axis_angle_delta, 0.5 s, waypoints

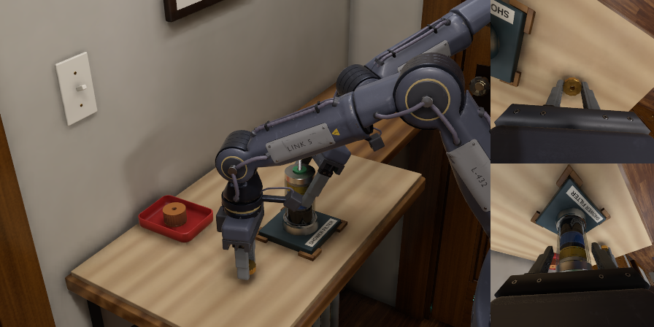R 513 106 970, 38 33 -86, -66 75 0, 72. L 546 272 898, 0 0 -100, -24 97 0, 33. Camera 92 1058 1627, 43 -76 -50, -88 -47 -5

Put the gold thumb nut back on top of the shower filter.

right position: -1.5 -1.4 3.0; rotation: -0.93 0.35 -0.09 0.4
left position: -0.9 -4.5 10.2; rotation: 0.01 0.03 1.00 5.5; gripper: 2.8
